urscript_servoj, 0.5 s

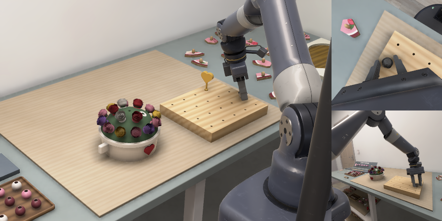R joints 30 58 64 -18 62 111, 504 -328 61, -18 -20 -96, -74 68 0, 40. Torso joints 530. Base. Camera -461 935 881, 63 -60 -50, -68 -74 3
servoj([0.5284, 1.0164, 1.1250, -0.3082, 1.0790, 1.9435])
rq_move(161)
set_torso([0.530])
set_base([0.000, 0.000, 0.0000])

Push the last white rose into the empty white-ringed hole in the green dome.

servoj([0.5294, 1.0159, 1.1240, -0.3084, 1.0803, 1.9418])
rq_move(224)
set_base([0.000, 0.000, -0.0001])
